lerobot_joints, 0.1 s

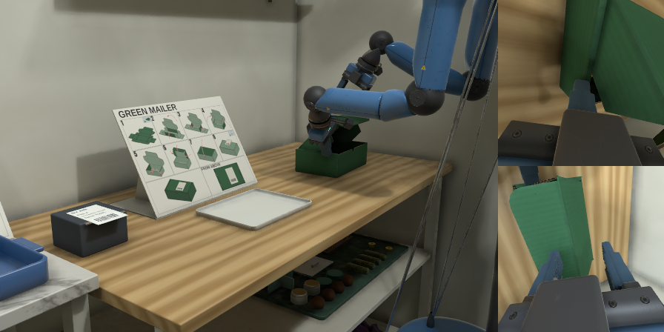R joints -30 -2 123 -10 -92 -67, 463 -39 1057, 50 9 -86, 86 5 51, 60. L joints -1 -1 93 33 -84 2, 454 86 906, 12 -55 -83, 0 -83 56, 0. Torso joints 816. Base. Camera -331 1520 1255, 59 -77 -24, -79 -61 0
{"right_j1.pos": -29.8, "right_j2.pos": -2.2, "right_j3.pos": 123.2, "right_j4.pos": -9.9, "right_j5.pos": -92.0, "right_j6.pos": -67.1, "right_grip.pos": 63, "left_j1.pos": -1.2, "left_j2.pos": -1.2, "left_j3.pos": 93.0, "left_j4.pos": 33.5, "left_j5.pos": -83.9, "left_j6.pos": 2.3, "left_grip.pos": 0, "t1.pos": 816.1, "forward.pos": 0.0, "left.pos": 0.0, "turn_left.pos": 0.0}

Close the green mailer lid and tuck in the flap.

{"right_j1.pos": -30.1, "right_j2.pos": -1.6, "right_j3.pos": 122.7, "right_j4.pos": -10.2, "right_j5.pos": -92.3, "right_j6.pos": -67.3, "right_grip.pos": 63, "left_j1.pos": -1.9, "left_j2.pos": -1.2, "left_j3.pos": 92.0, "left_j4.pos": 32.6, "left_j5.pos": -82.5, "left_j6.pos": 2.2, "left_grip.pos": 0, "t1.pos": 815.4, "forward.pos": -0.2, "left.pos": 0.0, "turn_left.pos": 0.0}
